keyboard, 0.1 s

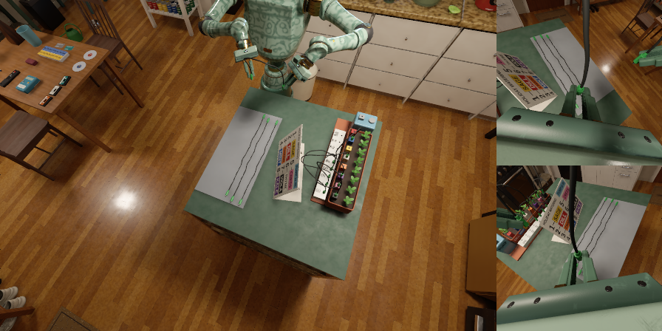R -62 853 895, 20 70 -69, -96 1 -27, 12. L 103 853 811, -65 71 -28, -39 0 92, 12. Base. Camera 2093, -8 90 42, 100 9 0

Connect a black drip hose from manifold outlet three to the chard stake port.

R> x12 L> x12 B 3 26 0.2
